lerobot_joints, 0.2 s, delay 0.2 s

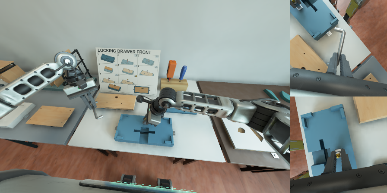R joints 60 26 -87 108 -116 66 -9, 351 26 69, 0 38 -92, 100 0 0, 14. L joints 42 58 -40 105 -92 107 -104, 361 282 154, -28 -20 -94, -60 80 0, 10. Torso joints 463. Base. Camera 117 7 533, 65 6 -76, 9 -100 0
{"right_j1.pos": 59.7, "right_j2.pos": 26.0, "right_j3.pos": -86.6, "right_j4.pos": 107.7, "right_j5.pos": -115.6, "right_j6.pos": 66.5, "right_j7.pos": -9.4, "right_grip.pos": 13, "left_j1.pos": 41.5, "left_j2.pos": 58.2, "left_j3.pos": -40.2, "left_j4.pos": 105.2, "left_j5.pos": -91.5, "left_j6.pos": 107.2, "left_j7.pos": -104.1, "left_grip.pos": 9, "t1.pos": 463.0, "forward.pos": 0.0, "left.pos": 0.0, "turn_left.pos": 0.0}

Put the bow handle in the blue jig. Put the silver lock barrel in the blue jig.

{"right_j1.pos": 59.2, "right_j2.pos": 25.9, "right_j3.pos": -86.9, "right_j4.pos": 107.1, "right_j5.pos": -116.0, "right_j6.pos": 65.9, "right_j7.pos": -9.7, "right_grip.pos": 0, "left_j1.pos": 41.5, "left_j2.pos": 58.2, "left_j3.pos": -40.2, "left_j4.pos": 105.1, "left_j5.pos": -91.5, "left_j6.pos": 107.2, "left_j7.pos": -104.1, "left_grip.pos": 0, "t1.pos": 463.1, "forward.pos": 0.0, "left.pos": 0.0, "turn_left.pos": 0.0}
